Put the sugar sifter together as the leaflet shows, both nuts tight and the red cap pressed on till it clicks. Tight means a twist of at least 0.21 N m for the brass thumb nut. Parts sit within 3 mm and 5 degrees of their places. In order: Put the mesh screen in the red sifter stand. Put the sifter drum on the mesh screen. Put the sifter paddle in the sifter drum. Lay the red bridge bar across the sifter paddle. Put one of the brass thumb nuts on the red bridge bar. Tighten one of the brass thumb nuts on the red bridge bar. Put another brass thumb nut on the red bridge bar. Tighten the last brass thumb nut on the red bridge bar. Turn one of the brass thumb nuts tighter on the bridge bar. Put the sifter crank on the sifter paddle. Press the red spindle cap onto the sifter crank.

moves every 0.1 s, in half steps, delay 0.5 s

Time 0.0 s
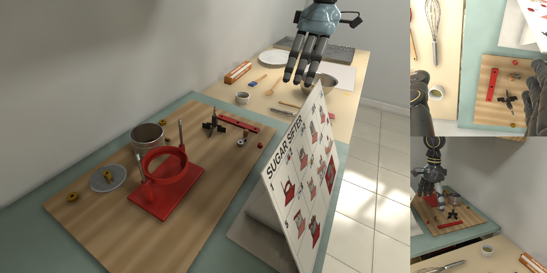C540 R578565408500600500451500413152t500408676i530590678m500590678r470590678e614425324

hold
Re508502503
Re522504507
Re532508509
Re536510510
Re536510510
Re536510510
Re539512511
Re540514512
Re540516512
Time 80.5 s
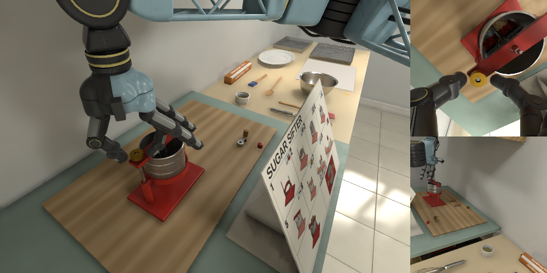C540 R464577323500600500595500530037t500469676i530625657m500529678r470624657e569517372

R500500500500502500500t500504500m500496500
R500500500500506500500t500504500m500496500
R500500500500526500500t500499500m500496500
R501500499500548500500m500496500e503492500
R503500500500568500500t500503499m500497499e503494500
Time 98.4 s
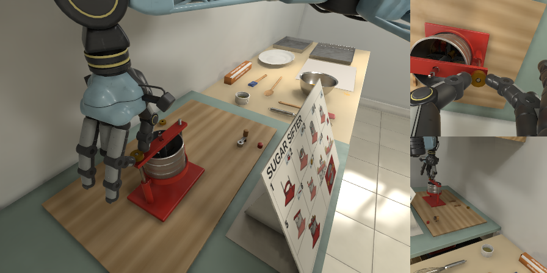C540 R464577323500600500451500413020t500477676i530599675m500520678r470595676e570505371

R500500503500584500500e500480494
R500500503500586500500
R500500503500586500500e502474493
R500500503500586500500e503478494
R500500503500584500500e503478494
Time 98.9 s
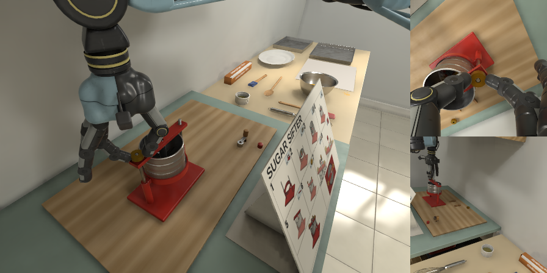C540 R464577324500600500402500480020t500477676i530595677m500520678r470594676e570498369

R501500501500580500500
R501500501500572500500e500476492
R501500501501550501500
hold
R501500501500504500500
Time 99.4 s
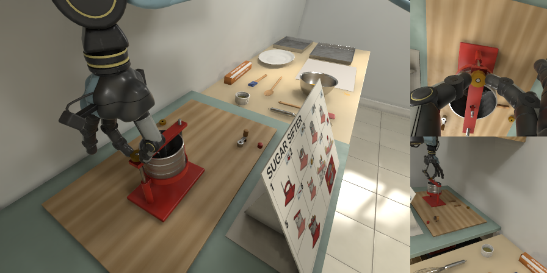C540 R464577324501600500413501549020t500476676i530594677m500520678r470594676e570493368

hold
Rt500512496m500481493
Rt500505498m500491497
R501500501500498500500t500499500m500500501
Rm500501500
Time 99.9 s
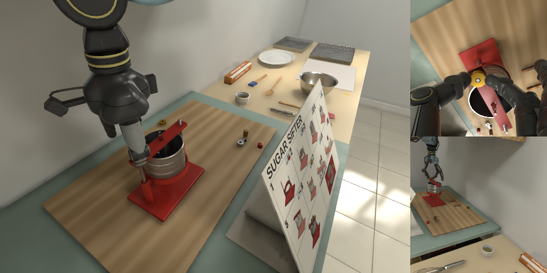C540 R464577324500600500449500586020t500476676i530594677m500520678r470594676e570488366

R501500501500496500500
R500500500500478500500t500499500m500501499e501510504
R500500500500452500500t500498500i500504498m500502500r500504498
R500500500500432500500t500495500i500509496m500507500r500509496e500524508
R500500500500420500500t500493500i500517491m500507500r500519490e501530510
R500500500500414500500t500495500i500516490r500516491e501530510
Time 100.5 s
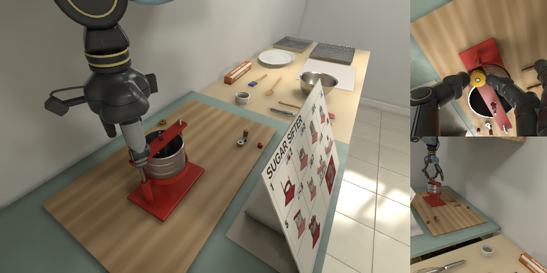C540 R464577324500600500448500585024t500474676i530594677m500522679r470594676e570488366

R500500500500414500500t500499500i500518487m500502500r500518488e498526507
R500500497500414500500i500513490e498526507
R500500500501416499500i500510492r500509493e498526507
R500500500501416499500r500505496
R499500499500414500500i500503497e500520506
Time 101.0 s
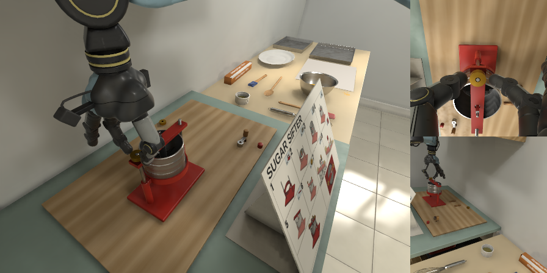C540 R464577324500600500412500547036t500469676i530607671m500528679r470607669e571493368

R501500499500414500500r500502498e501526507
R501500499500414500500
R500500500500414500500e498520504
R500500500501416501500e498522504
R500502500501416501500e497520503
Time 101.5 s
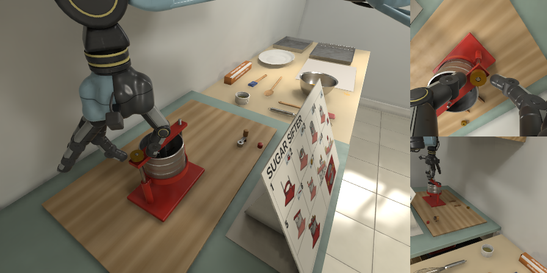C540 R464577324500600500407500463037t500469676i530623658m500529679r470624658e570500370

R501500499501416499500e497520503
R501498499501416499500
R500500500500418500500e500516503
R500500500500420500500e500516503
R500502500500428500500e500516503
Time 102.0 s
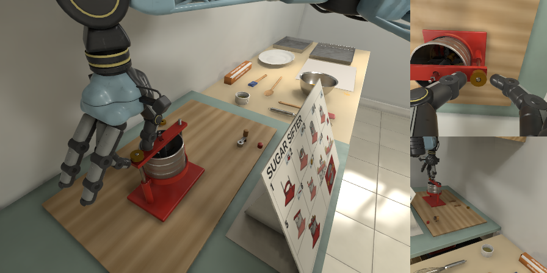C540 R464577324500600500461499408037t500469676i530624657m500529679r470624657e570506371

R500500500500454500500
hold
hold
hold
Rt500504500m500495500
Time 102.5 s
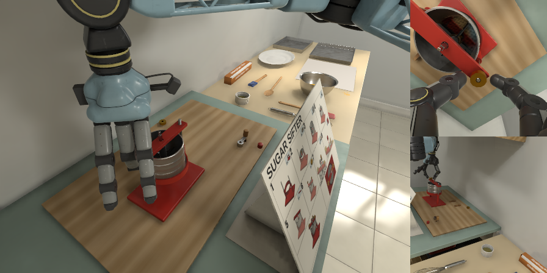C540 R464577324500600500533500406037t500469676i530624657m500529679r470624657e570511372

R500498497t500506500m500494500
R500498497500502500500m500494500
Rt500506500m500494500
R500500500500502500500t500506500m500494500
R500500500500506500500t500501500m500494500
R500500500500526500500t500503499m500495498e500500500
